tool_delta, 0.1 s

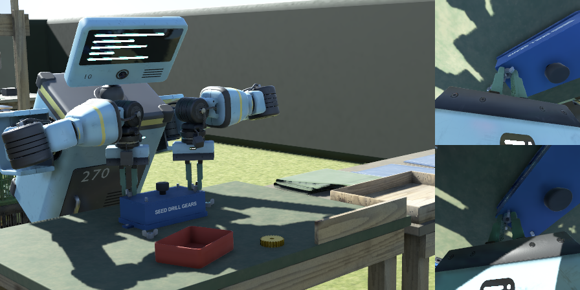R -246 402 1860, 0 100 1, 100 0 4, 16. L -72 403 1911, 1 100 0, -100 1 3, 16. Base. Camera 490, 0 15 99, 100 2 0

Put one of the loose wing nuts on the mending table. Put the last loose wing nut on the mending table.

R500500500500500460485 L500500499500500460484
